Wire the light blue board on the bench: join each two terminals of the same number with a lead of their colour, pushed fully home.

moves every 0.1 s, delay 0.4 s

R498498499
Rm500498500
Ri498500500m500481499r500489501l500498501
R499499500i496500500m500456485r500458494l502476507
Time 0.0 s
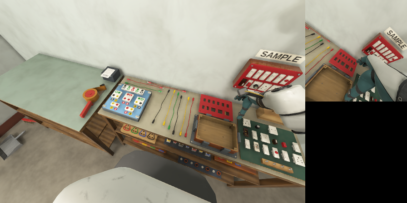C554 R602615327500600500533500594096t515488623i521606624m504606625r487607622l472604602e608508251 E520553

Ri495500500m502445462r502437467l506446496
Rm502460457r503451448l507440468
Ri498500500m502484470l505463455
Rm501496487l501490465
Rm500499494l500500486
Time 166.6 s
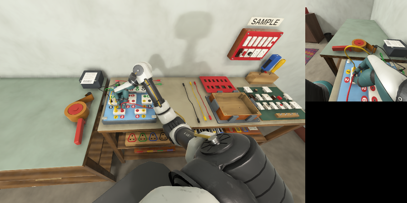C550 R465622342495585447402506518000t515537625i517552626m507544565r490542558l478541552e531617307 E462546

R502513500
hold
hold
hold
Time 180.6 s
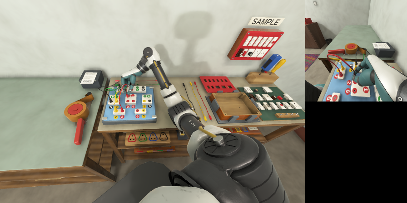C550 R471614359489581443402500518000t515540625i516556626m507545565r490542559l478541553e536605320 E462546

hold
hold
hold
hold
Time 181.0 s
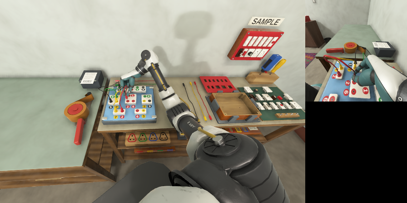C550 R470617359489582444402499518000t515540625i516556626m507545565r490542559l478541553e535606318 E462546

R501498498
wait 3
R501501499
R501503499
R501504498
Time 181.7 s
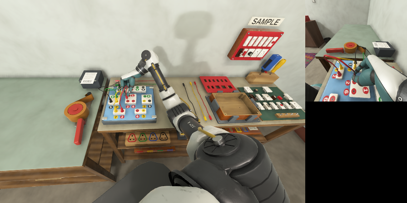C550 R470617359489582444402499519000t515540625i516556626m507545565r490542559l478541553e535607318 E462546

R500504498
R500504498
R500504499
R500502499
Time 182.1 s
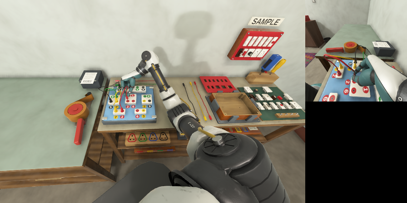C550 R470618359489582444402499518000t515540625i516556626m507545565r490542559l478541553e536607318 E462546

hold
hold
R500503499t501512496i502489496m500500499r500501499l501500499
R500507499i502488496m500500498r499501498
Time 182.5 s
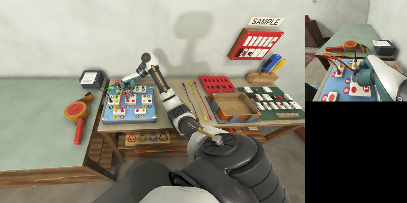C550 R470620359489582444402499519000t515540625i516556626m507545565r490542559l478541553e536608317 E462546

R500508499l500500498
R500506499t501513496
R500506499
R500508499
R501509500
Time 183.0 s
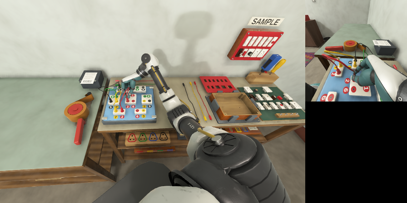C550 R470621360489582444402499518000t515540625i516556626m507545565r490543558l479541552e535608317 E462546

R501510500
R500508500
R501509499
R501509499
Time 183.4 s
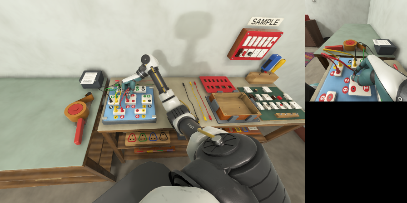C550 R470623360488582444402499518000t517540625i516556626m507545564r489543557l478541551e535608317 E462546

Rt497510497i501492497
hold
Rm500500502r500500501l501500502
hold
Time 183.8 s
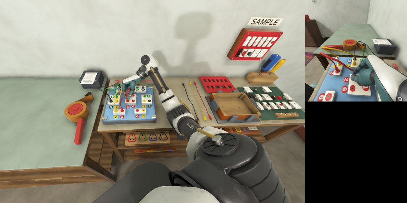C550 R470624361488582444402498518000t518539625i516555626m507545564r489543557l478541551e535608318 E462546

R500505499
R500502499
R500500498
R500498498500500499500i501491497
R499497499m500500499l500500499
R499497499
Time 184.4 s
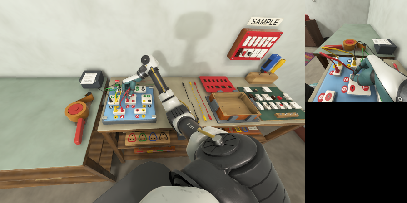C550 R470624361488582444402499518000t519539625i516556626m507545565r490543558l478541553e535608318 E462546

Rt498506497i501495498m500499501r500499501l501499501
R500497499t498499498i500501499m500499505r500500503l501499504
Rt498494499i499505500m500497506r500499505l501499506
Rt498493500i499506500m499500507r500499503l500499505
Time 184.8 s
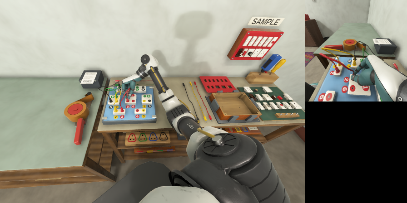C550 R470623360489582444402500518000t517539625i516556626m507545565r490543558l478541552e535608317 E462546

Rr500500502l500499504
Rt500498500i500502500m500500502r500500502l500500502
Rm500500501
R500497499t500504500i500496500r500499503
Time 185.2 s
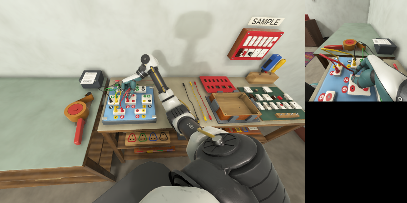C550 R470623360489582444402500518000t515536624i516558625m507542570r490542562l479540557e535608317 E462546

R501490503t500506499i500496499m500501500r500499501l501500499
R502481508t500503500i500497500r500499501l501500500
R504473513502502499500t500503499i500497499
R507466516504505497500t500499500i500501500
R512459519508510493500t500503499i500497499l500500499
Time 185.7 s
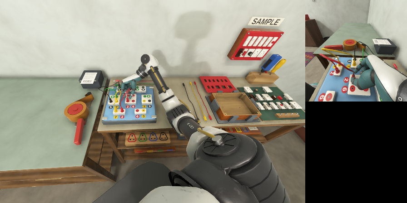C550 R470623360489582444402500518004t515533624i516561625m506543574r490541565l478539560e535608317 E462546

R516457522512515490500t501506499i501495499m500500497r500500497l500500497
R520464526514518488500
R523474530514519487500t500497501i499504501m500499501r500500501l500500501
R524485533514519487500i499504501m500500502r500500502l500500502
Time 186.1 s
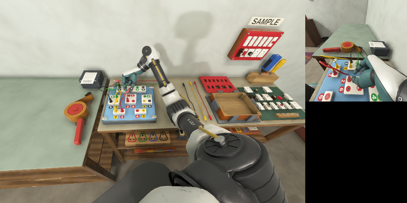C550 R472613366489584446402501522000t515537624i516557625m506544574r490540566l479539560e534603322 E462546

R525492534513518487500m500500502r500500502
R525496534513519486500m500500501r500500501
R525498534513519485500t500499500
R524499533513519485500
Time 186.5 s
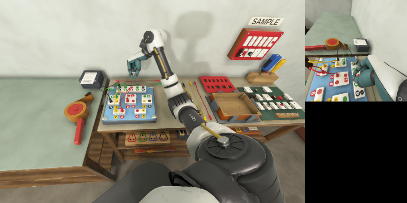C550 R480599378492593465412510546000t515540623i517555624m506544572r490540564l479539557e535597326 E462546

R524501534514519485500
R523507533514519484500
R522515531513518484500
R518526527512518484500
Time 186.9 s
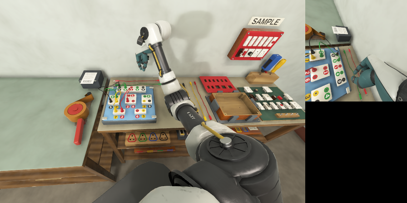C550 R491597394504599483430514570000t515537624i516557625m506544574r490540566l478539559e530594327 E462546

R514536522512518483500
R510545516512517483500
R507548512511515483500
R505546509509512486500
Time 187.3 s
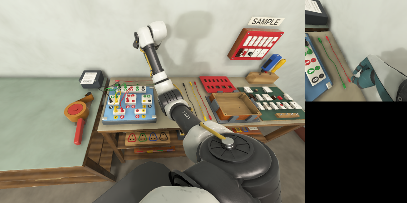C550 R502600409522597498455512589000t515536624i516557625m506544574r490540566l478539559e523594327 E462546

R504541507506508490500
R504533506503504494500
R503523504
R502511501
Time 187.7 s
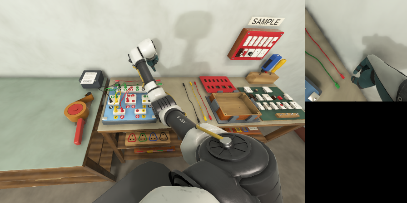C550 R508617417544590505481504598000t515536624i516557625m506544574r490540566l478539559e516599321 E462546

R501503499
hold
hold
hold
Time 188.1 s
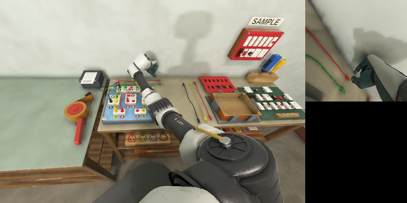C550 R510631421553584506489500599000t515536624i516557625m506544574r490540566l478539559e514600320 E462546

R500507499500501501500
R500516499
R500518498
R500513498
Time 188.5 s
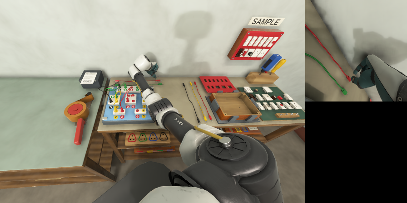C550 R510632421553584506489500599000t515536624i516557625m506544574r490540566l478539559e514601320 E462546

R500508498
R502505498
R509501499
R517498500
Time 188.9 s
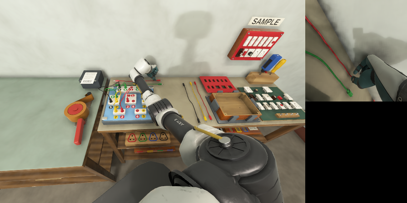C550 R510638421553585505490500599000t515536624i516557625m506544574r490540566l478539559e514601319 E462546

R520498500
R518498499
R517498499i500501501
R518498499
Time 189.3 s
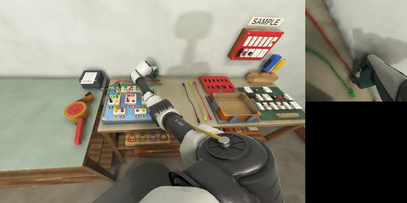C550 R513641421553585505490500599000t515536624i516557625m506544574r490540566l478539559e515602319 E462546

R520499500
R521499500
R522499499
R523499499
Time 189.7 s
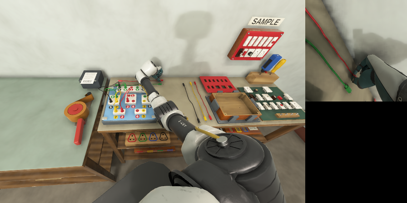C550 R520641422552585505490500599000t515536624i516558626m506544574r490540566l478539559e520604319 E462546

R524499499
R523499500
R524499500
R523499500
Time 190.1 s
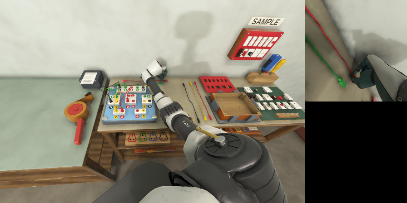C550 R529641422552585506490500599000t515536624i516558626m506544574r490540566l478539559e527605319 E462546

R523499500
R523499500
R523499499
R522499499i500501499
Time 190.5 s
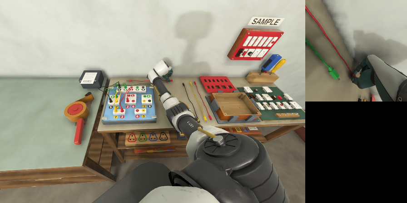C550 R539641423552585505490500599000t515536624i516558626m506544574r490540566l478539559e534606319 E462546

R520499500
R519499500
R518498499
R517498499t500505499i500497499m500500498r500500499l501500499
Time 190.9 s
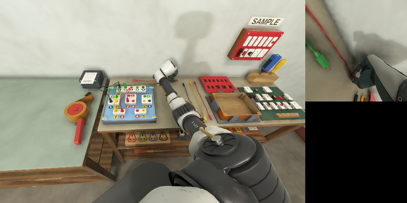C550 R548641423552585505490500599000t515536624i516558626m506544574r490540566l478539559e541606319 E462546

R519498500t501507498i501494498m500500497r500500497l501500497
R519498500i501495499m500500497
R510494499t500502499i500498500m500500497r500500497
R500489498t500501500i500499500l500500499
